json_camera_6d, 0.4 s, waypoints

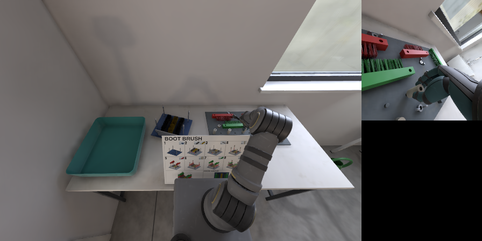R 453 59 848, 1 64 76, 87 -39 32, 13, tips 12 27 105, 20 51 105, 5 53 105. Base. Head 0 50. Camera 749, 0 -64 -77
{"arm": {"position": [0.453, 0.059, 0.848], "rotation": [-0.501, -0.659, 0.561, 0.865, -0.387, 0.318], "gripper": 0.013, "thumb": [0.012, 0.027, 0.105], "index": [0.020, 0.051, 0.105], "middle": [0.005, 0.053, 0.105]}, "base": [0.000, 0.000, 0.000], "head": [0.000, 0.871]}

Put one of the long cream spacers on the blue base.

{"arm": {"position": [0.330, -0.012, 0.851], "rotation": [-0.824, -0.432, 0.367, 0.567, -0.631, 0.530], "gripper": 0.000, "thumb": [0.013, 0.036, 0.102], "index": [0.019, 0.047, 0.105], "middle": [0.005, 0.050, 0.104]}, "base": [0.000, 0.000, 0.000], "head": [-0.001, 0.871]}
